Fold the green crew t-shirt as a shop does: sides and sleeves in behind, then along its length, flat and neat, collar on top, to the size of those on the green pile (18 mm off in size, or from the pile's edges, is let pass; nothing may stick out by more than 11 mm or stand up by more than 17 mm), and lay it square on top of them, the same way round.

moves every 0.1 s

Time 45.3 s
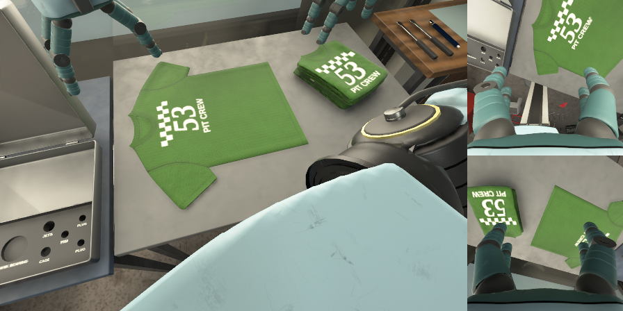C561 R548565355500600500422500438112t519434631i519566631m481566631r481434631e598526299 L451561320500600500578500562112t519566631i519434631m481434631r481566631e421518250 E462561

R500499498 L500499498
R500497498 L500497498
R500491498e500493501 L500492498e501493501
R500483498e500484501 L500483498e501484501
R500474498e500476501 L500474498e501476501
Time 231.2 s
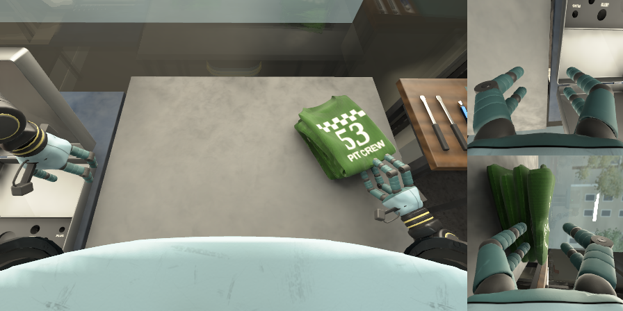C564 R599643313465509593497400508053t518465631i519534631m481534631r481466631e573607209 L407622300492600500400492499063t519540631i519460631m481460631r481540631e374547237 E500564

Rt500500501
R500500501
hold
hold
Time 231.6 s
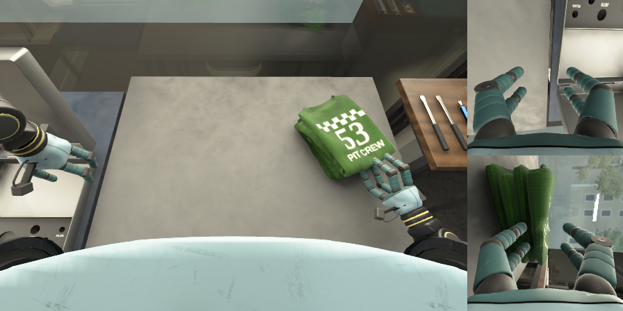C564 R599643313465509593497400508053t518465632i519534631m481534631r481466631e573607209 L407622300492600500400492499063t519540631i519460631m481460631r481540631e374547237 E500564

hold
R502500495t500500499 L510498500501506500500
R505499490 L520497500501513501500
R507499486 L529496501501518502500
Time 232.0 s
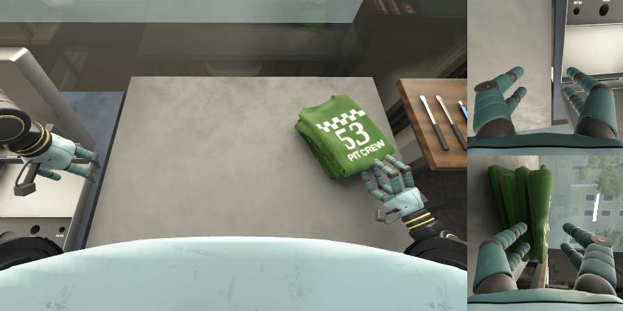C564 R600643311465509593497400508053t518465631i519534631m481534631r481466631e573607208 L410622300491600501401491507063t519540631i519460631m481460631r481540631e374548237 E500564

R508499485500499500500 L532496501501520502500
R507498486 L534496502501521501500
R507498488 L533496503500521501500
R506497490501499500500 L534497504500521501500
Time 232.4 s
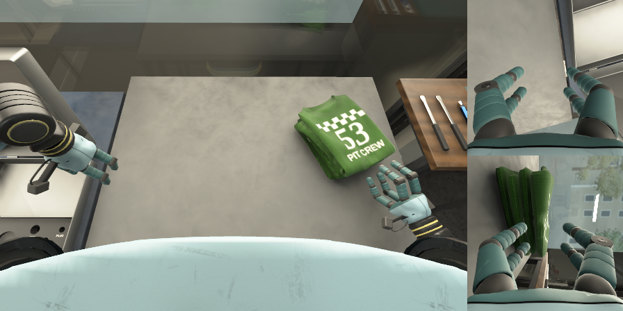C564 R602643307464509593497400509053t518465631i519534631m481534631r481466631e573606207 L421620301490599504405489530063t519540631i519460631m481460631r481540631e374550245 E500564

R506497491 L534497505500521502500
R505497494 L534498507501521502500
R504496496500499500500 L534498508501521501500
R504495498498499499500 L534499509501521501500
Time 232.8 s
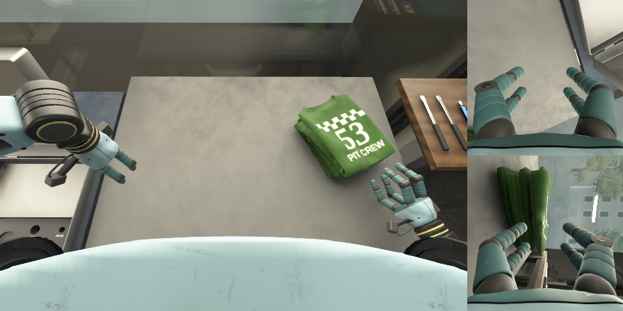C564 R603641305463509593496400508053t518465631i519534631m481534631r481466631e574605206 L432620303489599507415487551063t519540631i519460631m481460631r481540631e375553256 E500564

R504493500496499499500e510492493 L534499510501521501500i500501500m500501500r500499500
R505492502494499498500 L534499512503520502500
R507490504493499498500 L535499513505520503500t500499500
R509488505493499497500 L536500514506520503500t500495500i500507500m500507500r500493500e519507538
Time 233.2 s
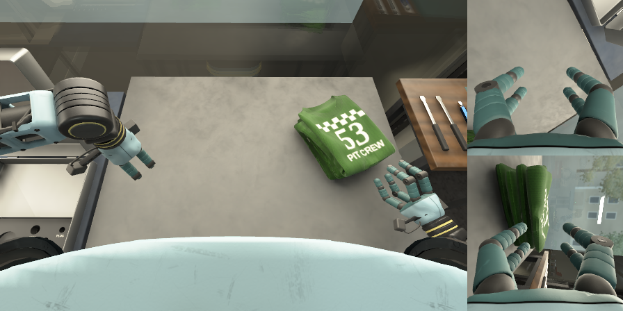C564 R605639306462516591494401515053t518465631i519534631m481534631r481466631e577603204 L443620308488598513429483569062t519539631i519461631m481461631r481539631e379556268 E500564

R511487506493499497500 L537501515507521503500t500499500i500501500m500501500r500499500
R512485507494499497500 L537501516507521503500t500495499i500508499m500509499r500492499
R512485508494499497500 L538501516507521503500t500499500i500499500m500499500r500501500
R513484509494499497500 L538501516507520503500t500501500i500499500r500501500
